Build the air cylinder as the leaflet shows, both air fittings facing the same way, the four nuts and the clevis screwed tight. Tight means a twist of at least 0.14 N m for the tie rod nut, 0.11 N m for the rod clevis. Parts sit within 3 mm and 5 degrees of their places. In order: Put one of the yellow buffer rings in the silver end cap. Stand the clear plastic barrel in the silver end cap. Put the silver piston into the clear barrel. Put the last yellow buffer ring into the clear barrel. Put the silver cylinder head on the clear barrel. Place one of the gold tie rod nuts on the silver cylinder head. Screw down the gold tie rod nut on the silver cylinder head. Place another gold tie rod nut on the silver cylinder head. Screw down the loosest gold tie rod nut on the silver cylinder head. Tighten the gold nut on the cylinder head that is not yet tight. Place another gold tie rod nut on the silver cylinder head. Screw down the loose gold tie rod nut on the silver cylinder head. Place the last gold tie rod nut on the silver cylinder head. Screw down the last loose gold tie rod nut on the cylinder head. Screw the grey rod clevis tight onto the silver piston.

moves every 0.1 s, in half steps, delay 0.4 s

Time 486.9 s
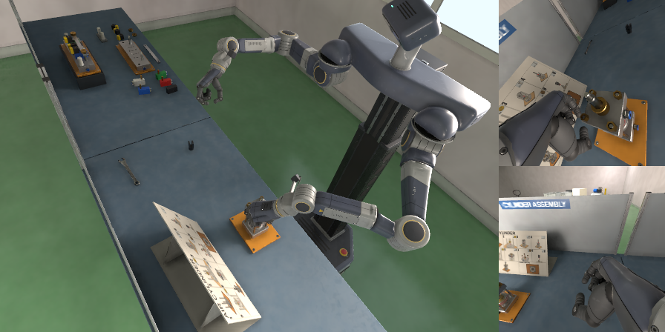C549 R487705497525579444409500458009t517530607i518564608m506543574r490540566l479539559e562678580 L536746398499600501598501480010t517470607i517435608m506456574r490460566l479461560e634693362

L504500460e510492492
L511500474
L510500488
L507500512t495499499
L505498512t499500500
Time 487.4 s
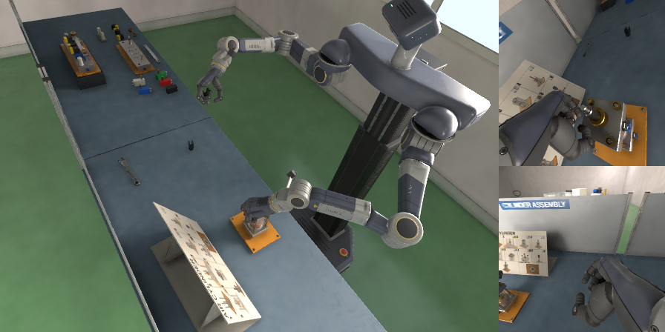C549 R487705498525579444409499459009t517530607i518564608m506543574r490540566l479539559e562678581 L532746400500600501598500479011t524471607i517436608m506456574r490460566l479461560e630694363

L506496508
hold
Lt501500500
L502500498
hold
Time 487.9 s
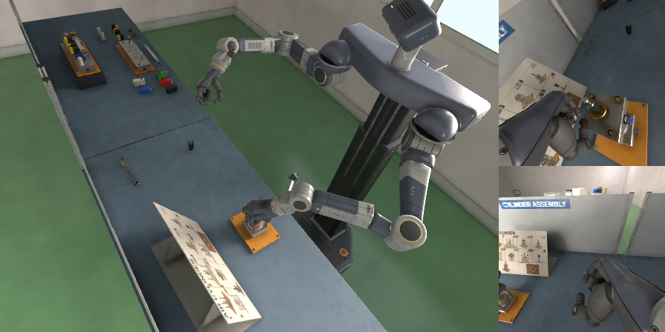C549 R486705497525579444409500458009t517530607i518564608m506543574r490540566l479539559e562678580 L534746398500600501598500480009t516470606i517436608m506456574r490460566l479461560e632693362

hold
hold
L504500500500468500500
L504504498500442500500
L504502498500458500500
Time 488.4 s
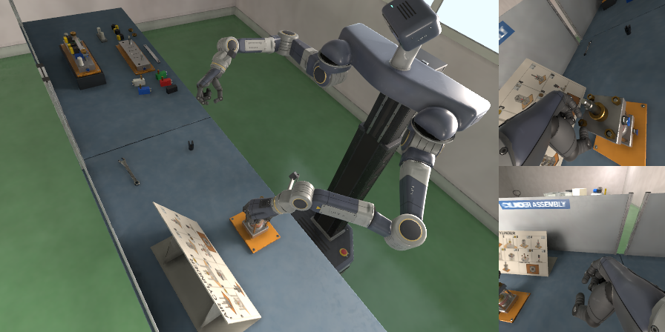C549 R487705497525579444409500459009t517530607i518564608m506543574r490540566l479539559e562678580 L534746399500600500598500480009t517470606i517436608m506456574r490460566l479461560e632693362

L502500498500484500500
hold
hold
L504498500
hold
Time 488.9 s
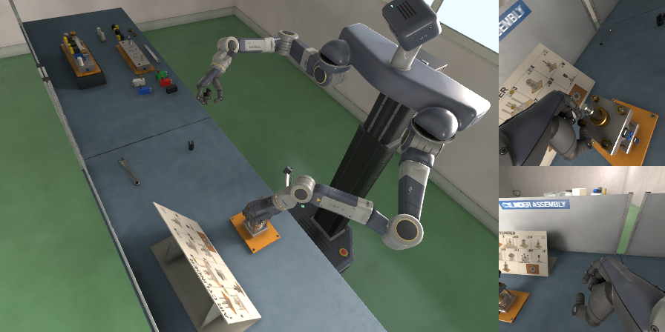C549 R487705497525579444409500459009t517530607i518564608m506543574r490540566l479539559e562678581 L534746399500600501600500507009t517470606i517436608m506456574r490460566l479461560e631695363

hold
hold
Lt500495500i501506500
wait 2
Lt500502500i501506500
Li500506500
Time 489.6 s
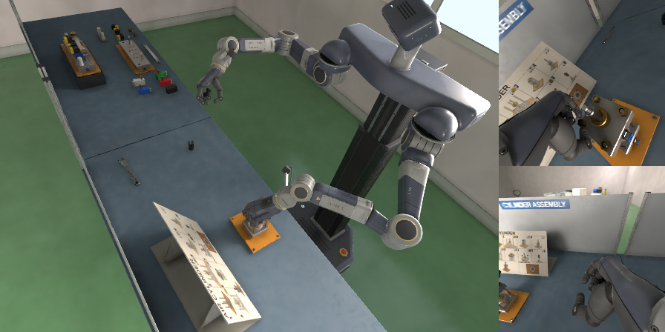C549 R487705497525579444409500459009t517530607i518564608m506543574r490540566l479539559e562678581 L534746399500600500600500508009t517470606i517436608m506456574r490460566l479461560e631695363

Lt501496497i501506496
Lt502481489i503516488m500500497r500500497l500500498
Lt504470480i506523479l501500497
Lt504469477i506526476m500500497r500500497
Lt505468476i507528475m500500497r500500497l501499497
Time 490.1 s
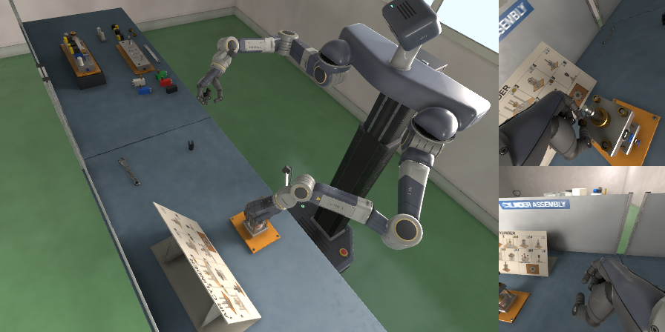C549 R487705497525579444409500459009t517530607i518564608m506543574r490540566l479539559e562678581 L534746399500600500600500508005t517469607i518444609m506456574r490460566l479461560e631695363

L502500500500512500500i507529474m500500497r500500497
L502500500500534500500m500500497l500500498
L500500500500550500500i508530473m500500497r500500497l500500498
L500500502500556500500e498484494
L500500502500556500500t504470475m500500497r500499497l500499498
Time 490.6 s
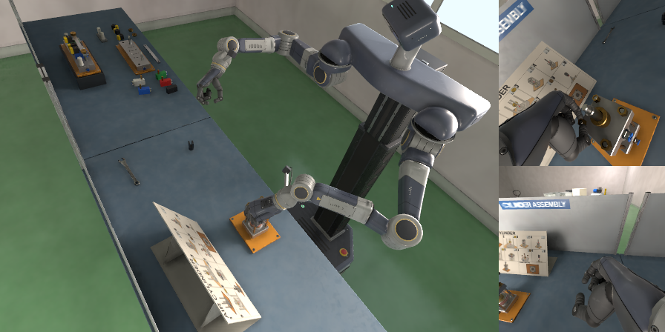C549 R487705497525579444409499459009t517530607i518564608m506543574r490540566l479539559e562678581 L534746399500600500600500507002t518466607i519442608m507456570r490460562l479460556e631695363

L500500502500556500500
L500500502500556502500m500500497l500499498
L500500502500556502500m500499498r499499498
L500500504500544500500
L500500504500522500500e482498507
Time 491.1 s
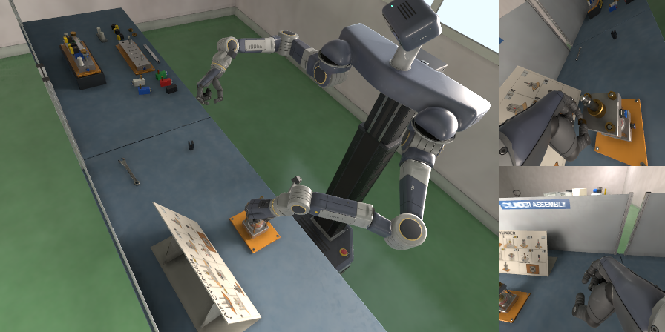C549 R487705497525579444409500459009t517530607i518564608m506543574r490540566l479539559e562678580 L534746399501600500592500461001t519465607i518442608m507456566r490459558l479460553e631692362

Li508531472r500498499l500499500
L502500504500502500500
hold
hold
Lt498483489i504519488
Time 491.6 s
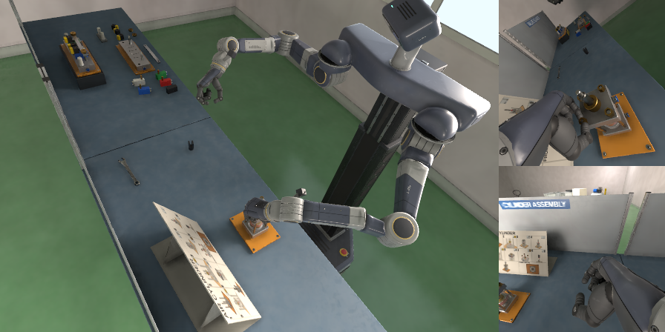C549 R487705497525579444409500459009t517530607i518564608m506543574r490540566l479539559e562678580 L534746398499600500573501432002t523465607i518441609m507455563r490458556l478459551e627694364

L502498506t499500500i500501500
Lt500501500i500498500
Lt500503500i499496500
Lt500503499i499495499
Lt499504500i500495500m500501503r500502502l500501501
Lt497503499i500497499m500501506r500501503l501502505
Ri500500501 Lt495501500m500502507r500502506l500501503
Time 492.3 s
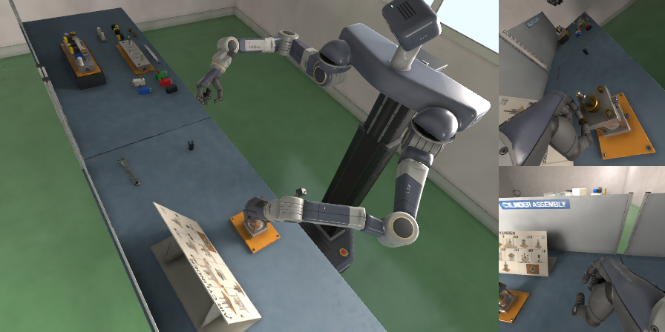C549 R487705497525579444409500459009t517530607i518564608m506543574r490540566l479539559e562678581 L534746399499600501573501432005t523467607i518441609m507455563r490457556l478458551e627693364

Rt501496506i499506508 Li500500499m500501507r500501504l501501506
Rt500483515i497520516 Lt498499500m500500505r500503504l501501504
Rt499469517i497533515 Lr500502503
Rt499465510i499533507 Lr500501503l500500502
Rt499474502 Lm500500501l500500501
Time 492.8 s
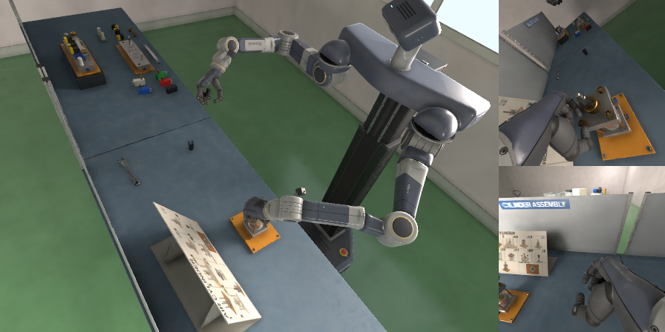C549 R487705497525579444409500459009t517530607i517565608m506543574r490540566l479539559e562678581 L533746399500600501573501432010t519471607i518435608m507457569r490459560l478460555e627693364

Rt498486499i501509499 Ll500500501
Lr500499501
Lr500499501
R498510502504500502500t500511502i500495502 L504490498r500499501
R484544509516504507500t500516501i500488501 L506464496
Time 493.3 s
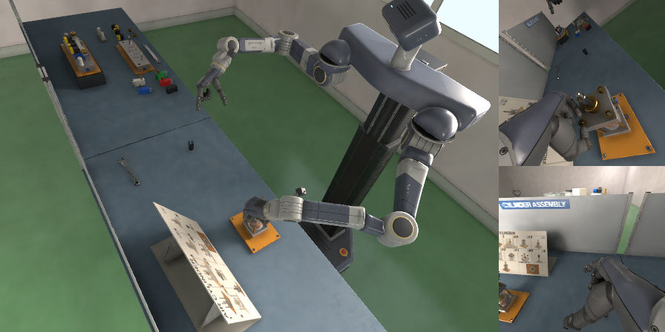C549 R487705497525579444409500459068t516491623i515604624m506544574r490540566l479539559e562678581 L534746399500600500573501432010t518471607i518435608m507457574r490461564l479461559e627693364

R471576515526506511500t500515501i500488501e484498491 L515442487502492498500
R465588517529506513500t500511500i500488500e480498489 L536444463508476492500
R465590517531506513500t500512500i500489500e475496487 L557456442514464491500e563480471
R467590517531506513500t500514500i500488500e471496483 L567464431516458491500
R465588517531508513500t500512500i500489500e467498479 L569466429516456491500
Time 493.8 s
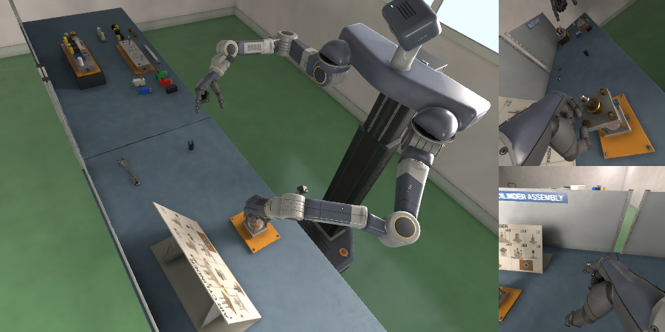C549 R484712499522584450408500460055t515500625i515596626m506544574r490540566l479539559e561679580 L534741399500600501574501432010t518470606i518435608m507457574r490460566l479461560e627692364

R465588517531508513500t500501500i500499500e463500474 L569466431518456491500
R463590516532506511500t501518497i501482497m500500499r500500499l500500499e461504470 L569466431518456493500
R465590517530506511500t500501500i500496500m500500501r500500501l500500501e457510464 L569468429518456495500
R469586515528506511500t500502500i500495500r500500501 L569468429520458497500
R480578511522506509500t499494501i499505501m500500501r500500501l500500501 L571468431520458497500
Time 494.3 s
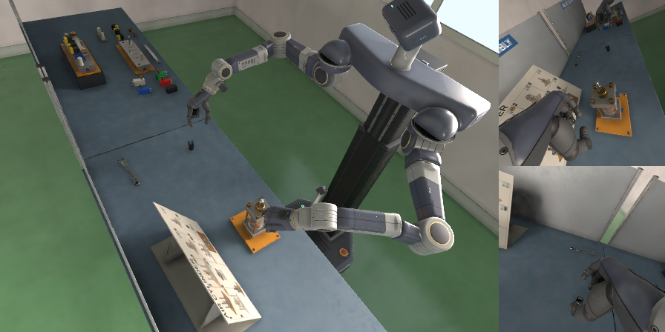C549 R473737505509596475406500466029t515517625i515579626m506544574r490540566l479539559e555678576 L550730383505599515593501463010t518470606i518435608m507457574r490460566l479461560e645687357

R488562505512504505500t500497500 L571468431520456499500
R496534504506502502500 L571468431520456501500e575500519
L573466431520456503500e571494521
L573466431518456505500e567496525
R502498500 L573468433518456507500e561502529
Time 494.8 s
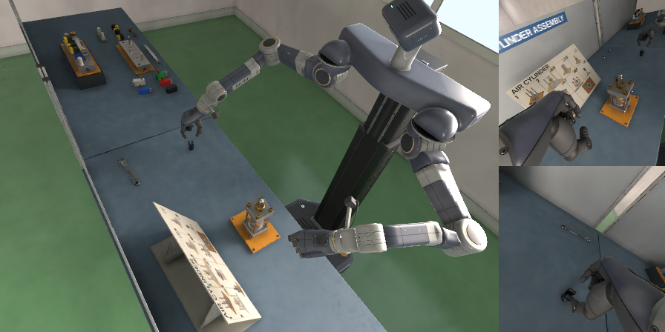C549 R464761509501600498405500470023t515520624i515573625m506543575r490540567l478539560e545682568 L568721364498594534600501504010t518470606i518435608m507457574r490460566l479461560e669687357

L571468433518456507500e557502530
L571470433516458509500e553504532
L571470435516458511500e549504534
L564472445514462511500e539504530
L537484470508478506500
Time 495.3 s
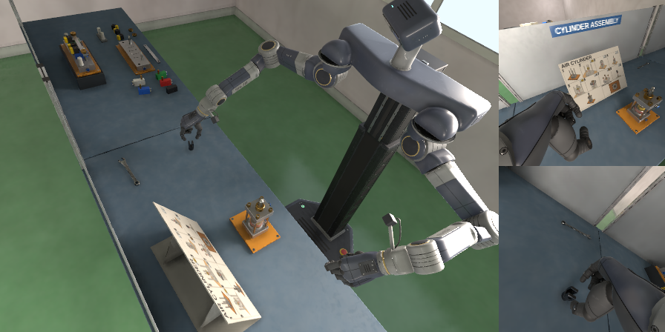C549 R464764510500600500404500470025t515519624i515574625m506543574r490540567l478539560e545685566 L585712347479587545591500542010t518470606i518435608m507457574r490460566l479461560e689688364

hold
L500500500
hold
hold
L502498502
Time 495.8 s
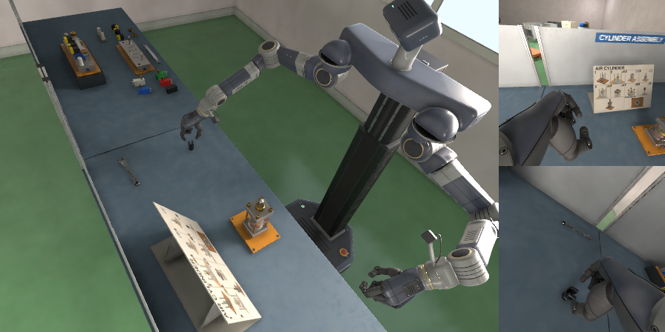C549 R464764510500600500404500470025t515519624i515574625m506543574r490540567l478539560e545685566 L600705332456578545571500570010t518470606i518435608m507457574r490460566l479461560e701689372

hold
hold
hold
hold
L500500504
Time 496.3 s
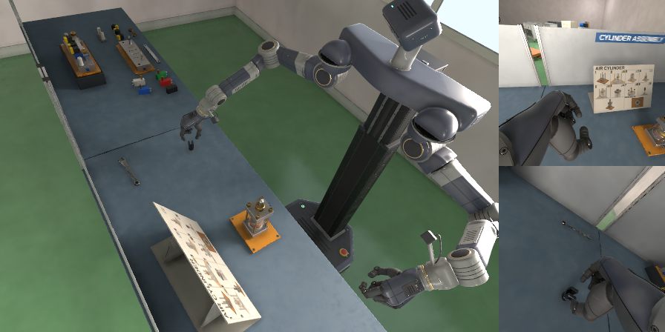C549 R464764510500600500404500470025t515519624i515574625m506543574r490540567l478539560e545685566 L600705332457578545572500570010t518470606i518435608m507457574r490460566l479461560e701689372

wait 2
R502516502
R502532502500502500500
R502534502
R502526502e496510492
R502514502
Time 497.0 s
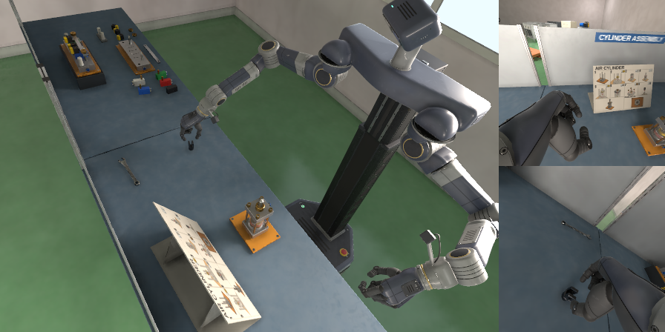C549 R464764510500600500404500470025t515519624i515574625m506543574r490540567l478539560e545685566 L600705332457578545572500570010t518470606i518435608m507457574r490460566l479461560e701689372

hold
hold
hold
Rt500505500i500495500
R500500502
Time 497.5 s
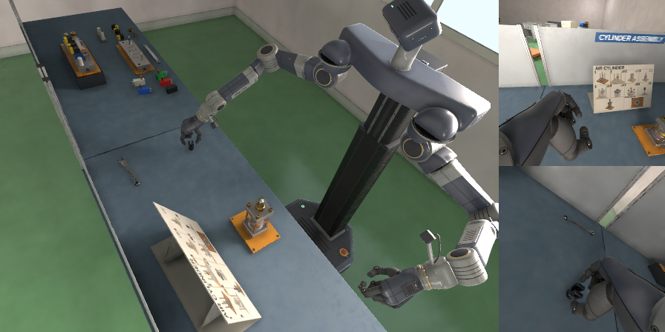C549 R464771510500600500404500471025t515519624i515574625m506543574r490540567l478539560e544689564 L600705332457578545572500570010t518470606i518435608m507457574r490460566l479461560e701689372

R500502502t500505500i500495500
R502502500t500504500i500495500
R502502500t500504500i500495500
Ri500495500
Rt500504500i500494500
Rt500504500i500494500
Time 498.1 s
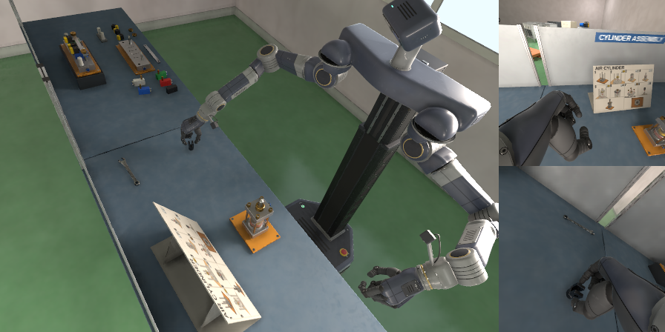C549 R464771510500600500404500471017t515524624i515570625m506543574r490540567l478539560e544689564 L600705332457578545572500570010t518470606i518435608m507457574r490460566l479461560e701689372

Rt500504500i501494500
R502500502t500501500i500499500
Rt500505499i501493498m500500499r500500499l501500499
Rt501512496i502487495m500500497r500500497l501500497 Lt500503504i499496506
Rt502517494i503482493 Lt500514514i497484515
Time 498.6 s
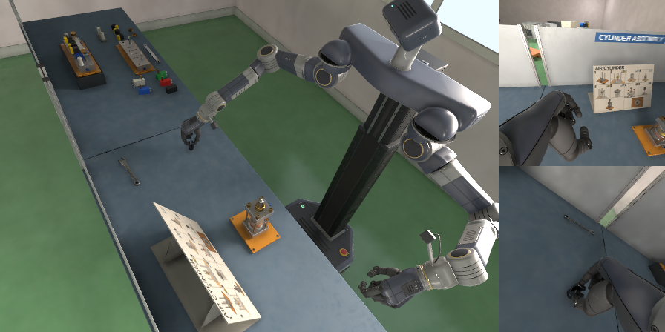C549 R464772510500600500404500471009t515529624i515562626m506543574r490540567l478539560e544689564 L600705332457578545572500570010t518470606i518435608m507457574r490460566l479461560e701689372

Ri503484494m500500497r500500497 Lt500528518i497469517
Rt501516495m500500497r500500497l501500497 Lt499535512i499465509
Rm500500497r500500497 Lt498529503
Rm500500497r500500497 Lt497516499i501490498
Rt502516495m500500497r500500497l500500498
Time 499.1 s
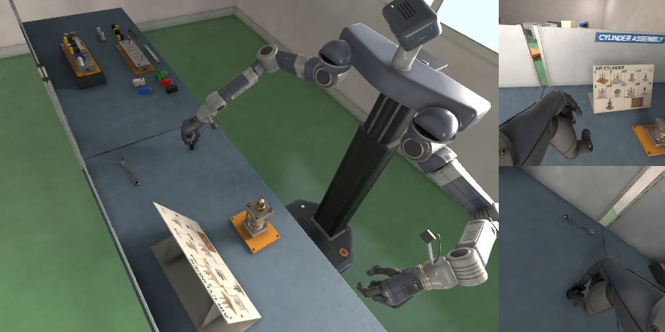C549 R464772510500600500404500471005t516531624i516559625m506544572r490540564l479539557e544689564 L600705332457578545572500570023t518478616i515425619m507457574r490460566l479461560e701689372

hold
Rm500500497r500501497l500500498
R502482498 L489506520502498502500t500487501i500508501
R506452494500498500500t503516495m500500497l500501498 L468520551506492506500t500484501i500512501
R519440477500492500500 L455530574510490510500t500485501i500511500e507530520
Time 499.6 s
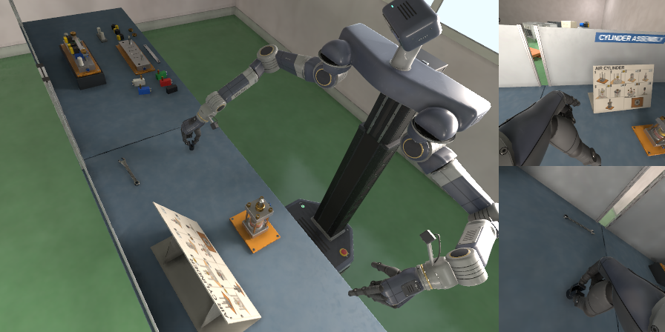C549 R464772510500600500404500471005t515531624i517559625m506544568r490540560l479539554e544689564 L600705332457578545572500570070t515512623i515396624m507457574r490460566l479461560e701689372

R540446450498482500500m500501498r499501499 L450532582510488510500t500488500
R555454428498474500500e494470504 L449534580510488510500t500486500i500507499
R559458422500472500500r499501499l500501499 L449534578509490512500t500487500i500512500
R559460420500472500500 L449534578509490512500t500489500i500513500
R557460420500472500500e483480487 L449532580509488512500t500491500i500512500e485542515
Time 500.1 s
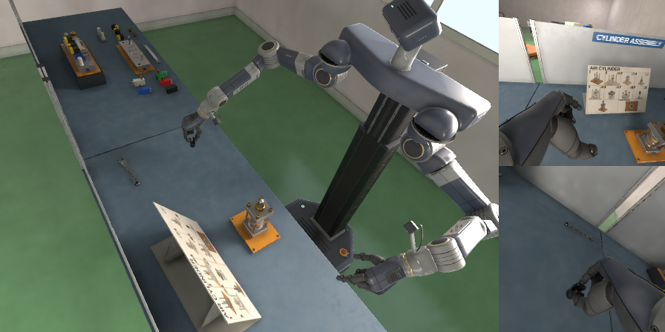C549 R466763506500600500406500467005t516531624i517559625m506544564r491541557l479540552e545685566 L592710344450574546568500574048t515496624i515410626m507457574r490460566l479461560e702693375

R557460424500472500500r500502499l500501500e479474483 L448532582509488512500t500498500i500505500
R559460424500472498500e477476479 L451532580509490512500t502478494i503524494m500500498r500500498l500500498
R559460422500472498500e475480475 L449532580507490512500t500498500i500504500m499500500r500500501l501500500
R559460420500472500500e473480471 L449534580507488512500t502480494i502521494m500500499r500500499l500500499
R557460422500472500500e471478467 L449534580507488512500t499509502i498491502m500500501r500500501l500500501
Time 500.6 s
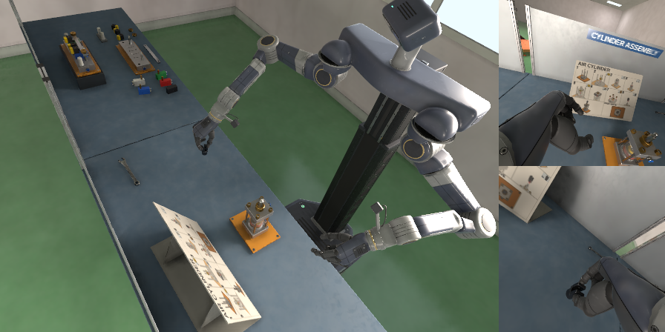C549 R482752485499600500417500444006t516531624i517559625m506545563r490542556l478541551e542679566 L576719365438563546559500581024t515479624i515425625m507457574r490460566l479461560e700704380

R557458424498472500500e472482461 L451532580507488512500m500500501
R559458424498472500500e472482459 L451532578505488512500i498487503e454560586
R559460422500472500500e470482451 L449532578505488514500e461538562
R557460422500472500500e468482445 L461526560504492510500e472522535
R559458420500472500500e472482443 L483512529e488508509
